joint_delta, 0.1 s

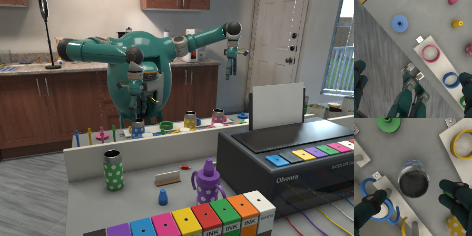R joints 94 52 -75 88 -87 87 88, 523 -155 152, 0 0 -100, -84 54 0, 74, tips 0 -46 146, 12 45 147, -12 45 147. L joints 81 105 -59 117 -72 91 -10, 362 398 250, 0 0 -100, 71 -70 0, 126, tips 0 75 145, 12 -74 147, -12 -74 147. Torso joints 470. Base. Camera 1478 -375 491, -87 36 -35, 38 92 0

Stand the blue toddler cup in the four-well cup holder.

R498500499500498498500501t500500500i500501500m500501500 L500499500500500500500500
